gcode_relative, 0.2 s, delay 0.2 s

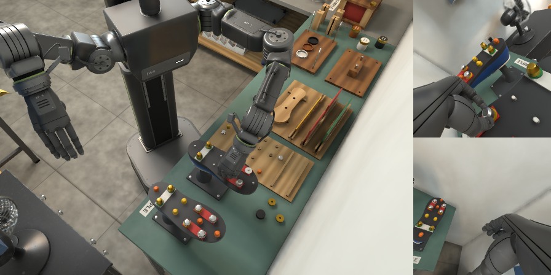R 434 -368 476, 0 0 -100, 100 0 0, 81, tips 13 -10 103, 18 89 104, 3 90 105, -11 90 102, -24 88 86. L 576 -36 202, -1 3 -100, -30 95 3, 6, tips 13 -26 104, 14 -51 106, 6 -38 52, -8 -36 47, -18 -35 43. Base. Camera 891 -315 1015, -47 30 -83, 52 85 2

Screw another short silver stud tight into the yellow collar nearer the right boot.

T2 G91 G1 X-0.7 Y0.5 Z0.0 A0.7 B-0.2 C14.3 S0.0
T2 M100 (thumb) 0.3 12.2 4.5
T2 M100 (index) -0.9 -12.9 4.5
